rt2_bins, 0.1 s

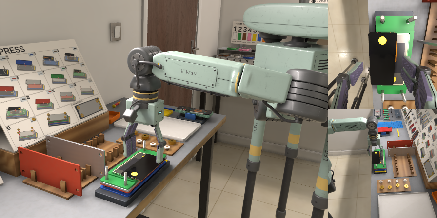R 649 -72 940, 0 0 -100, 49 -87 0, 78. Base. Camera 1034 572 1306, -54 -78 -31, -83 56 3

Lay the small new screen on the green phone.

0 127 128 123 128 128 128 89 128 128 128
